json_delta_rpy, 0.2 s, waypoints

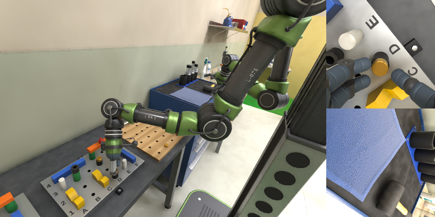R 382 -395 1094, 65 -37 -67, 58 -33 74, 126, tips 0 -75 146, 12 74 147, -12 74 147. L 431 449 928, 3 -2 -100, -70 71 -4, 23, tips 0 21 145, 12 -19 146, -12 -19 147. Base. Camera 80 728 1439, 45 -76 -47, -82 -56 11

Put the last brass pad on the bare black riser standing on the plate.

{"right": {"position": {"x": -0.4, "y": -0.2, "z": 0.0}, "thumb": {"thumb_x": 0.0, "thumb_y": 0.1, "thumb_z": 0.0}, "index": {"index_x": 0.0, "index_y": -0.1, "index_z": 0.0}, "middle": {"middle_x": 0.0, "middle_y": -0.1, "middle_z": 0.0}}, "left": {"position": {"x": -3.1, "y": -16.2, "z": 22.2}, "rotation": {"roll": -0.2, "pitch": 0.5, "yaw": -5.5}, "grip": 0.21, "thumb": {"thumb_x": 0.0, "thumb_y": 2.2, "thumb_z": 0.0}, "index": {"index_x": 0.0, "index_y": -2.4, "index_z": 0.0}, "middle": {"middle_x": 0.0, "middle_y": -3.2, "middle_z": 0.0}}, "base": {"forward": 0.2, "left": 0.0, "turn_left": 0.0}}
